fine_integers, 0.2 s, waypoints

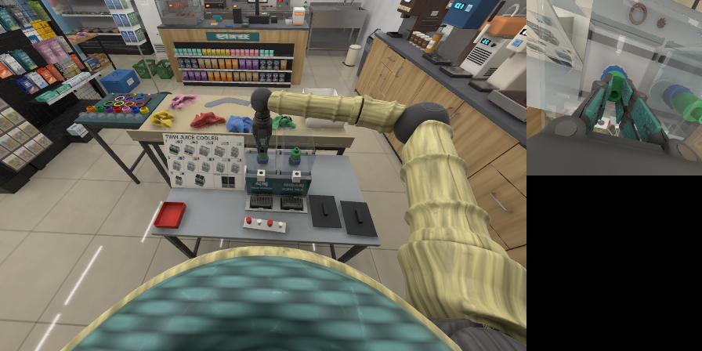R 749 20 269, 1 0 -100, -3 -100 0, 17. Base. Head 1 50. Camera 124 1 820, 64 2 -77, 3 -100 0
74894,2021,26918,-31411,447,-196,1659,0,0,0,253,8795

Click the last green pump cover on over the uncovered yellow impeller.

74899,2188,25434,-31402,416,-69,932,2,0,2,249,8795
